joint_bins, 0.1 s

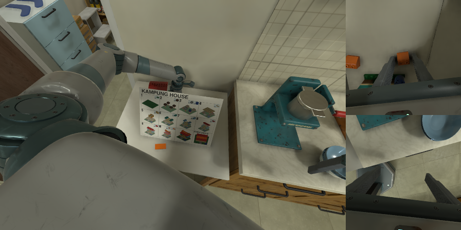R joints 122 64 -137 131 89 -68 61, 443 -360 311, 0 0 -100, 0 -100 0, 128. L joints 62 43 -97 79 73 -61 -10, 604 341 16, -1 0 -100, -79 -62 0, 48. Torso joints 830. Base. Head 34 58. Camera 113 38 800, 43 30 -85, 56 -83 0

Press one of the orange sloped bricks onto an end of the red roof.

128 128 128 128 128 128 128 255 128 128 128 128 128 128 128 96 128 128 128 128 128 128
